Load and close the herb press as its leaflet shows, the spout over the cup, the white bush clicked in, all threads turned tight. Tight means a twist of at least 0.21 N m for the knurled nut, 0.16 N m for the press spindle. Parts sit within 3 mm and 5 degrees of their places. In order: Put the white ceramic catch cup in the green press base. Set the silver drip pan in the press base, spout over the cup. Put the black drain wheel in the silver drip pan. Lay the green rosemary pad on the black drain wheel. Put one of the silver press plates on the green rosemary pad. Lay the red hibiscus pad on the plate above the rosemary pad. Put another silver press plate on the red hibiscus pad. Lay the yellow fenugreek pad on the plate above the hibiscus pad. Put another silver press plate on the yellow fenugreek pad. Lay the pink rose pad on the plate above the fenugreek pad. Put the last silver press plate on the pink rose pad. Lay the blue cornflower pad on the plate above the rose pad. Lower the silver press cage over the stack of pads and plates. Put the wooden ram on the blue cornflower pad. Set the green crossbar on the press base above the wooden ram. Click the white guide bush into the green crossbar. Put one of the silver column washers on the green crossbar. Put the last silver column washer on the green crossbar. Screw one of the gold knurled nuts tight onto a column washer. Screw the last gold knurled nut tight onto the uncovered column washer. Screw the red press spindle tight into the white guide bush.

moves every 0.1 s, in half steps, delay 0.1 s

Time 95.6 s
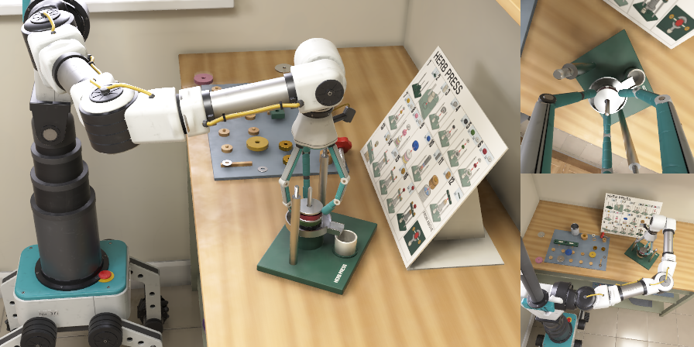C534 R530733574500600500511500401049t500469699i526516700m472515699e443675558

R496498502t500497500i502501500m498501500
hold
Ri502501500
hold
R498482502
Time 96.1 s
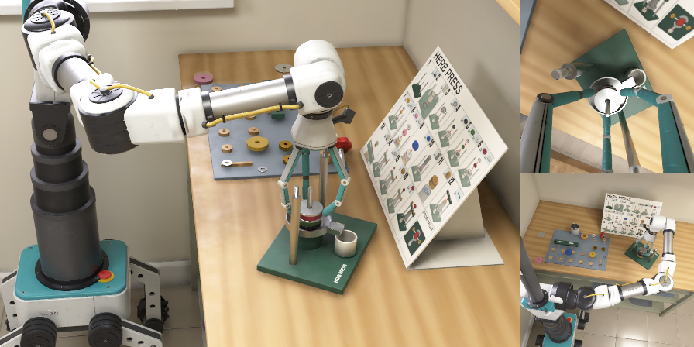C534 R530733574500600500511500401055t500466699i529517700m470517699e443676558

R498458502t500499500i501500500m500501500
R498426502
R498396504
R496374510t500497500i503501500m497501500
R493364520e527456521
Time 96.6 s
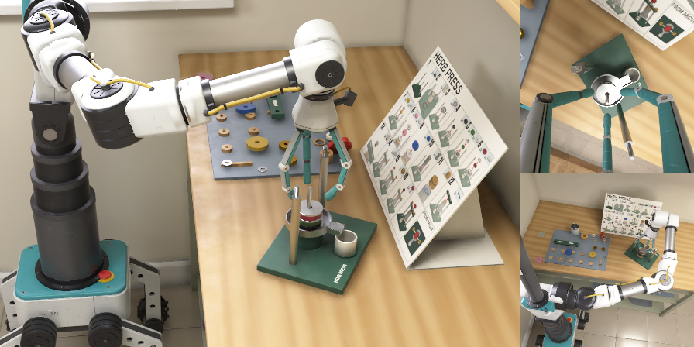C534 R530719574500600500511500401057t500464699i530517700m470518699e445672559

R484382545i502501500m498501500e521460519
R475418583e515468515
R467458613e512488508
R463488631e510498506
R460510634
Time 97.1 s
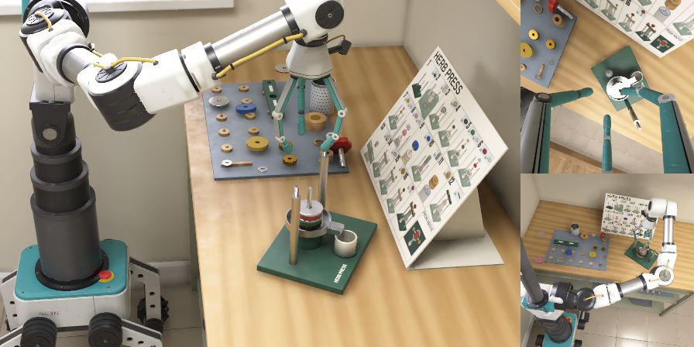C534 R526703587500600500511500401061t500462699i532518700m468518699e448666562

R460532632
R461552628
R463564627
R463568623
R463570623
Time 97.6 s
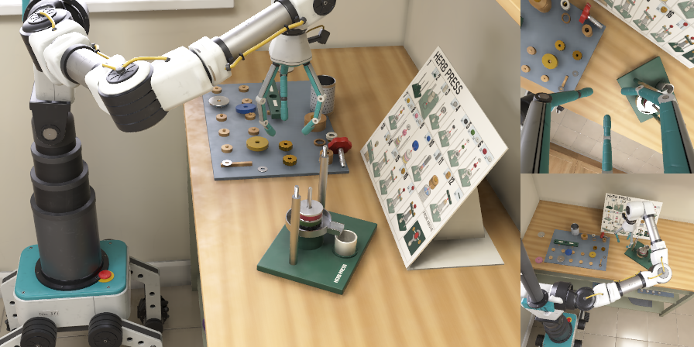C534 R519712613500600499511499401061t500462699i532518700m468518699e452668564

R463572621e529516517
R463572621e535514523
R463572621e539512528
R463570621
R463570619
